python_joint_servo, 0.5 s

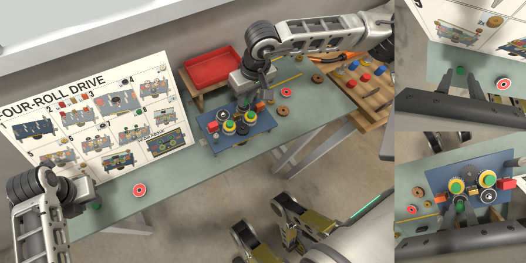R joints 107 15 -95 81 -74 91 72, 465 -22 116, 0 0 -100, 10 99 0, 21. L joints 95 72 -92 77 91 -93 -2, 449 497 44, 0 0 -100, -11 -99 0, 35. Torso joints 324. Camera 211 267 624, 42 -20 -89, -51 -86 -4
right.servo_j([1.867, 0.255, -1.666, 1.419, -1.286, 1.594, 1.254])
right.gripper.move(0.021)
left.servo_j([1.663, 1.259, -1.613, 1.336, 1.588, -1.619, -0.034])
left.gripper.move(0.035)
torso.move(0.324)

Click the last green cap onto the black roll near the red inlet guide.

right.servo_j([1.864, 0.256, -1.668, 1.428, -1.288, 1.589, 1.261])
right.gripper.move(0.000)
left.servo_j([1.618, 1.262, -1.620, 1.342, 1.584, -1.566, -0.030])
